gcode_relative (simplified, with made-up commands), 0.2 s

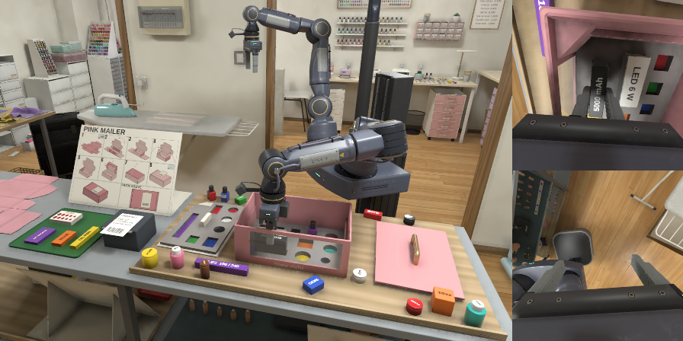R 345 -342 433, 0 0 -100, 0 -100 0, 110. L 509 460 78, 0 0 -100, -51 -86 0, 23. Base. Camera 788 1271 655, -25 -88 -40, -96 28 0

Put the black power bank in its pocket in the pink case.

T2 G91 G1 X-0.1 Y0.1 Z-3.6 A0.0 B0.0 C0.0 S0.2
